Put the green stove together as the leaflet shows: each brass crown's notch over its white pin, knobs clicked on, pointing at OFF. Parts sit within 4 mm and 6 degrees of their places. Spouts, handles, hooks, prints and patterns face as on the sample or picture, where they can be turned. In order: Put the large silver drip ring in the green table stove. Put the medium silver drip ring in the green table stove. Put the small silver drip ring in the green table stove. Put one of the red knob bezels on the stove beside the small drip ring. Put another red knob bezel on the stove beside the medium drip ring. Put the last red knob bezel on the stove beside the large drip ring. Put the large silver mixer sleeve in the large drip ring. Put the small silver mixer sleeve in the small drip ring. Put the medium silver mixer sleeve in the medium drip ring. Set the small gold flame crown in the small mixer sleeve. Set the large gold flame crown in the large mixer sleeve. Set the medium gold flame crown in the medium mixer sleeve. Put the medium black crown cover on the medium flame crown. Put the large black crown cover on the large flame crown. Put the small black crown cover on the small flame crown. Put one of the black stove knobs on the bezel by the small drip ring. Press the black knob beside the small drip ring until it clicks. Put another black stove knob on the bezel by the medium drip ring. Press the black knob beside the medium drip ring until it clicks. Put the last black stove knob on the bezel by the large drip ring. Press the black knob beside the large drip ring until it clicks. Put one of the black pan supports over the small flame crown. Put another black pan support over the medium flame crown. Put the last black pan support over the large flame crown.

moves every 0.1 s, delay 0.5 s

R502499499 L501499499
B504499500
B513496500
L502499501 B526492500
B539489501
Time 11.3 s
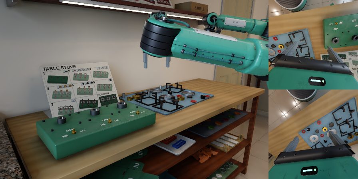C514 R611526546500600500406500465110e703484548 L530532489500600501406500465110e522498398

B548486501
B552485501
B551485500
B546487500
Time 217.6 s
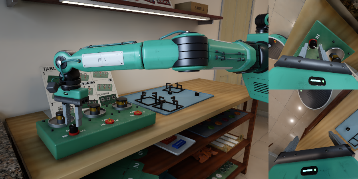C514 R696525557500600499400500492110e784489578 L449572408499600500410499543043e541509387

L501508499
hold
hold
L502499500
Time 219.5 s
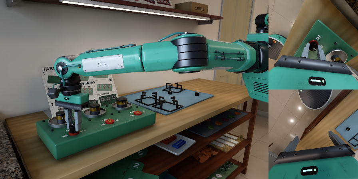C514 R696525557500600499400500492110e784489578 L449576408499600500410499543027e540510387

hold
hold
hold
hold
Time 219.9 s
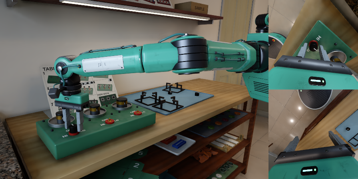C514 R696525557500600499400500492110e784489578 L449576408500600500408500540043e540511387

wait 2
L502490499
L503481501
L508471510500499500500
L514467521500498500500
L522472533500496500500
L528481542500494500500
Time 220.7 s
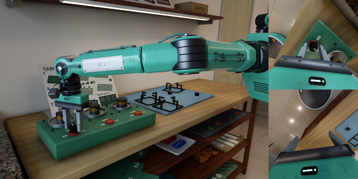C514 R696525557500600499400500492110e784489578 L449576408500600500408500540043e540511387

L532490548500490500500
L532496548501486500500
L533500549501484500500
L532502549501483500500
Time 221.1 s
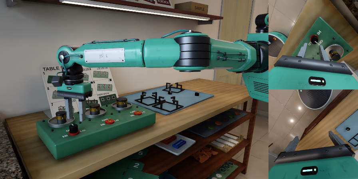C514 R696525557500600499400500492110e784489578 L452566413500600500408499539043e542508386

L532503548500483500500
L532503549500483500500e492503508
L532503549500483500500e490504510
L532503548501483500500e488506512
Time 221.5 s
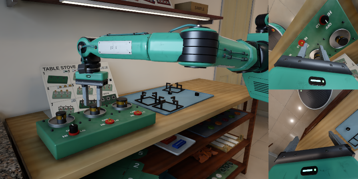C514 R696525557500600499400500492110e784489578 L464561431499600500403499526043e545505383

L532503548501483500500
L532503549501483500500
L532503548500483500500
L532502548500483500500
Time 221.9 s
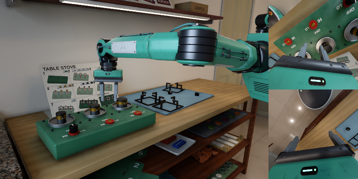C514 R696525557500600499400500492110e784489578 L477563451499600500400499501043e543505385

L532503548500483500500
L532503548501483500500
L532503548501483500500
L532502548500483500500
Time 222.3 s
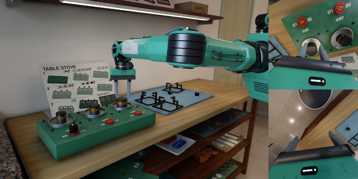C514 R696525557500600499400500492110e784489578 L490564472498600500403498477043e538507391

L532503549500483500500
L532503548500483500500
L532503548501483500500
L532502548501483500500
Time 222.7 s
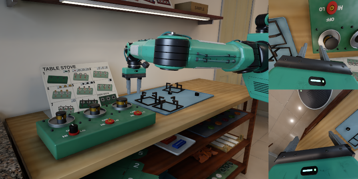C514 R696525557500600499400500492110e784489578 L503566492499600499411498454043e530510402

L532502549500483500500
L532502549500483501500e490514555
L532503549501483501500
L532502548501483501500
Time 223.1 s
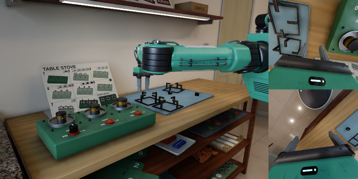C514 R696525557500600499400500492110e784488578 L516568512499600499425498434043e521516419

L533503548500483500500
L533503548500483500500
L531503548501483500500
L531503548501483500500
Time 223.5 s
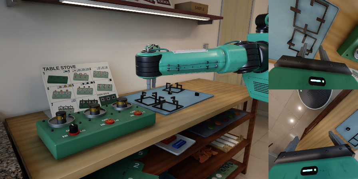C514 R696525557500600499400500492110e784489578 L529569532499600498443498418043e516523441

L532504548501483500500
L532506548500484501500
L531508547501487501500
L531512546501490500500e523506548
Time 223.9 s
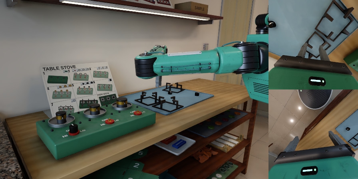C514 R696525557500600500400500492110e784489578 L543571553499600498465498407043e517528465

L527519541501493500500
L522525534
L514526520
L506521508501500500500
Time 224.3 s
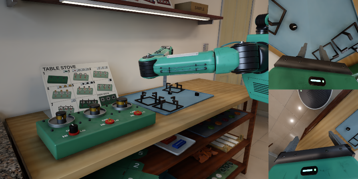C514 R696525557500600499400500492110e784489578 L556573573500600498488498401043e523532487

L501512501
hold
L499499499500500500500
hold
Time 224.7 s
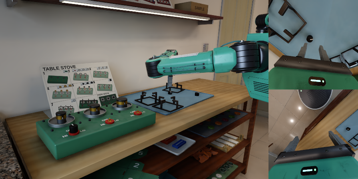C514 R696526557500600499400500492110e784488578 L567580591500600498499498400043e532535505

L500499499
hold
hold
L499499498
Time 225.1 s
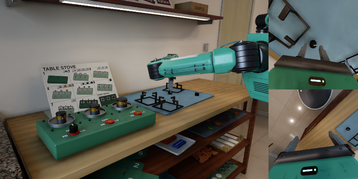C514 R696525557500600499400500492110e784488578 L569586593500600499499499400043e534538507

hold
hold
hold
L500504499502500500500
L500509499503500499500
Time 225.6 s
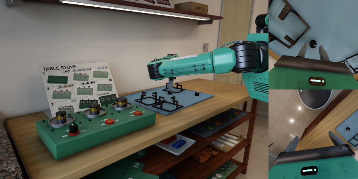C514 R696525557500600499400500492110e784488578 L569586593500600498499498400043e534538507

L500513499
L500513499501500500500
L500511500
L501506499
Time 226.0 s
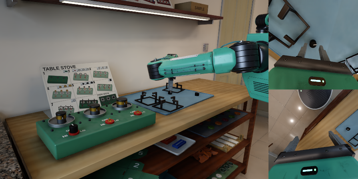C514 R696525557500600499400500492110e784488578 L569586593500600499499499400043e534538507

L501502499
hold
L500499499500500500460
L500499499500500500460
